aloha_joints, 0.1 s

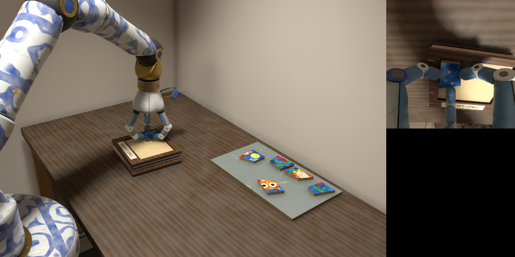R joints -36 47 -12 79 12 58 137, 530 266 39, -6 0 -100, -44 -90 3, 34, tips 0 -27 132, 22 12 132, -20 12 132. Torso joints 533. Base. Camera 67 -632 596, 50 73 -46, 83 -56 1
[-0.634, 0.820, -0.209, 1.382, 0.211, 1.014, 2.398, 0.24, 0.000, -0.027, 0.132, 0.022, 0.012, 0.132, -0.020, 0.012, 0.132, 0.533, 0.000, 0.000, 0.000]

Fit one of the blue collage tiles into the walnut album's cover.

[-0.633, 0.829, -0.208, 1.378, 0.212, 1.010, 2.397, 0.13, 0.000, -0.023, 0.131, 0.018, 0.008, 0.130, -0.019, 0.011, 0.131, 0.532, 0.000, 0.000, 0.000]
